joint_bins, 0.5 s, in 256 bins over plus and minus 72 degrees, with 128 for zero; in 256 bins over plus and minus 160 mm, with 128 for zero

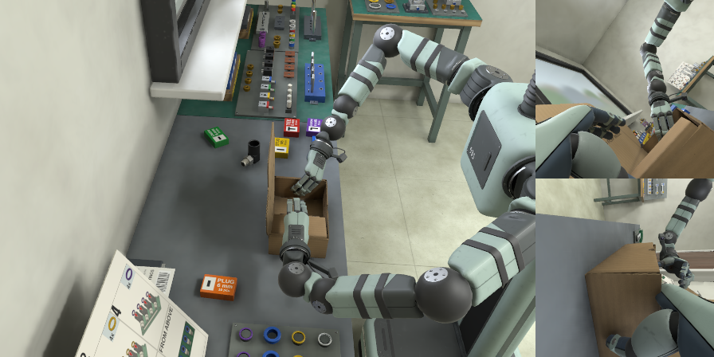R joints 103 44 40 105 -11 -3 -135, 526 -92 27, 58 21 -78, -8 98 20, 5, tips 11 28 104, 18 45 105, 4 45 106, -11 47 102. L joints 81 44 65 72 -30 -58 -90, 531 99 100, 2 -76 -65, -1 65 -76, 81, tips 13 6 104, 18 -88 105, 3 -88 105, -11 -88 102. Torso joints 655. Base. Camera 585 909 936, 2 -76 -66, -100 -6 3

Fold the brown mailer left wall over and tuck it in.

128 128 128 128 128 128 128 1 128 128 128 128 128 128 128 128 128 128 128 128 135 128 120 132 133 133 125 203 128 125 128 128 134 128 128 132 128 128 136 128 128 128 128 128
